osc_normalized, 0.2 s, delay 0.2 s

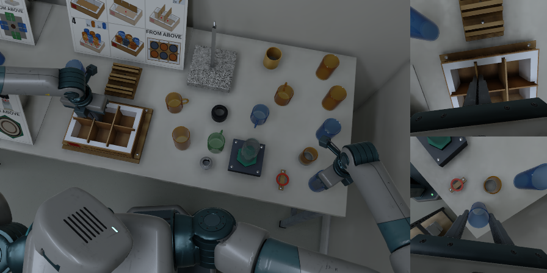R 238 -608 82, 0 0 -100, 51 -86 0, 57. L 497 118 42, 0 1 -100, -25 -97 -1, 3. Base. Camera 35 -215 1150, 32 -3 -95, -5 -100 1

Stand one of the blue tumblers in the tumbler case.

[0.000, 0.000, 0.000, 0.000, 0.000, 0.000, 0.26, -0.002, 0.003, 0.002, -0.008, 0.003, -0.002, 0.47, 0.000, 0.000, 0.000]
